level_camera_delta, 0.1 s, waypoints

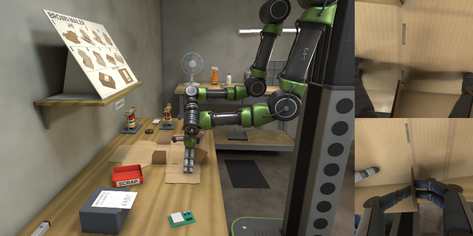R 87 449 1150, 9 100 -4, 8 4 100, 0, tips 0 -7 128, 12 8 130, -12 9 130. L 45 501 952, -8 100 0, 6 1 100, 126, tips 0 103 127, 12 -102 129, -12 -102 128. Base. Camera 498, 0 28 96, 100 1 0

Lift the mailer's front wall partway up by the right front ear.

R478521501500501491500t500506496i500496498m500495498 L506511499499504499500t500491507i500500500m500511508 B500499500
